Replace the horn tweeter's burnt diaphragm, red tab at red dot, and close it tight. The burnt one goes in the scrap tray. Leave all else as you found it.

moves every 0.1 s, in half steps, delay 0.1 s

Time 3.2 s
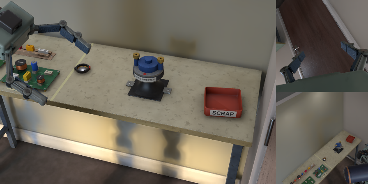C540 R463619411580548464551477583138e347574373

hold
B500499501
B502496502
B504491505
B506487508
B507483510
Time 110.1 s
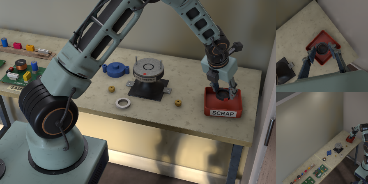C540 R569716511525592531578500437053e503586453

hold
hold
hold
R499514504
R499530508
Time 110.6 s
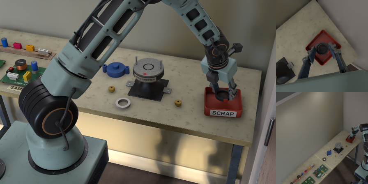C540 R569717511525592531578500437053e504587454

R499538508
R498538502
R500526498
R500516498
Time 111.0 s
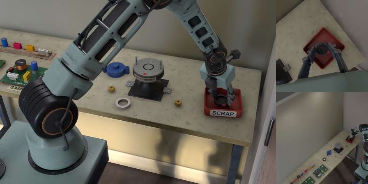C540 R568724512525592531578500437053e507592455

R500510500
R500508500
R500506500
hold
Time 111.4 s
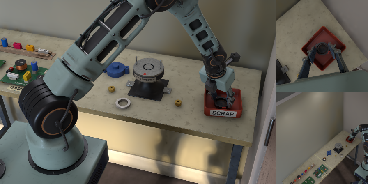C540 R568726512525592531578500437053e508593456

hold
R500500500
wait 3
R500500500500500500510
R500500500500500500509
hold
hold
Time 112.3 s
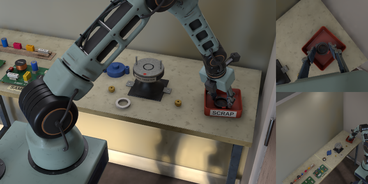C540 R568726512525592531578500437062e508593456

hold
hold
R500480500500500500511
R500458500
R498440500498500500500
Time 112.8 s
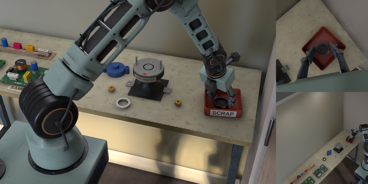C540 R568723512525592531578500437067e506590455

R493428503498502502500
R476418510495502505500
R459414518493500505500
R439424529493500505500
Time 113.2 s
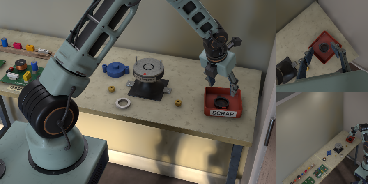C540 R565707513523593529577501436073e494580456

R424438534495502505500
R415454539495502505500
R411464540493500507500
R408474544493500507500
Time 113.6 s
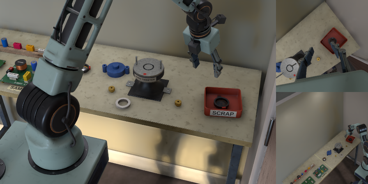C540 R548694521520595525577501436073e479573458

R408480544493502505500
R404486543493502505500
R402490543495500505500
R404492543495500505500
